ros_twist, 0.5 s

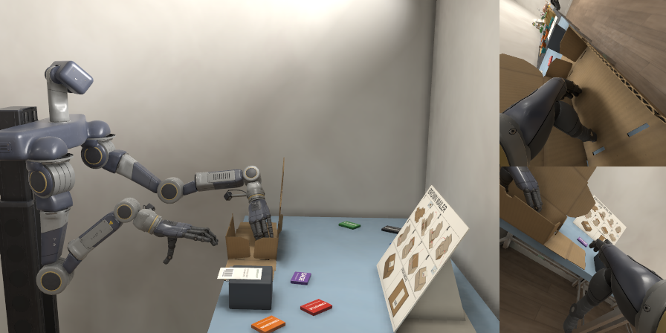R 478 -185 908, 41 -1 -91, 91 -3 41, 96, tips 15 -36 107, 21 130 107, 3 130 108, -13 130 104, -31 125 84. L 682 80 865, 30 -4 -95, 7 100 -2, 91, tips 11 7 124, 17 -100 125, 4 -98 125, -12 -100 122, -28 -100 105. Base. Camera 728 -1708 1486, -5 98 -20, 100 5 -1

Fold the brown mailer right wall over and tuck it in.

right_twist: {linear: {x: 0.003, y: 0.000, z: -0.001}, angular: {x: 0.00, y: 0.00, z: 0.00}}
right_gripper: {position: 0.096}
right_thumb: {thumb_x: 0.000, thumb_y: 0.000, thumb_z: 0.000}
right_index: {index_x: 0.000, index_y: 0.000, index_z: 0.000}
right_middle: {middle_x: 0.000, middle_y: 0.000, middle_z: 0.000}
right_ring: {ring_x: 0.000, ring_y: 0.000, ring_z: 0.000}
right_little: {little_x: 0.000, little_y: 0.000, little_z: 0.000}
left_twist: {linear: {x: -0.026, y: 0.000, z: 0.020}, angular: {x: 0.00, y: 0.00, z: 0.00}}
left_gripper: {position: 0.088}
left_thumb: {thumb_x: 0.000, thumb_y: 0.003, thumb_z: -0.001}
left_index: {index_x: 0.000, index_y: 0.000, index_z: 0.000}
left_middle: {middle_x: 0.000, middle_y: 0.000, middle_z: 0.000}
left_ring: {ring_x: 0.000, ring_y: 0.000, ring_z: 0.000}
left_little: {little_x: 0.000, little_y: 0.000, little_z: 0.000}
cmd_vel: {linear: {x: 0.000, y: 0.000}, angular: {z: -0.002}}
